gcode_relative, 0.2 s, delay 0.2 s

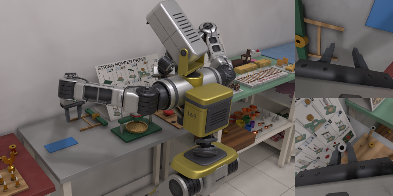R 416 -180 199, 60 -44 -67, -60 -80 0, 17. L 521 297 59, 0 0 -100, 0 100 0, 50. Base. Camera -841 935 854, 71 -57 -42, -62 -79 3

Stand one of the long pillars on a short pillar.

T1 G91 G1 X-2.4 Y42.2 Z24.0 A-0.1 B-0.2 C10.0 S0.4
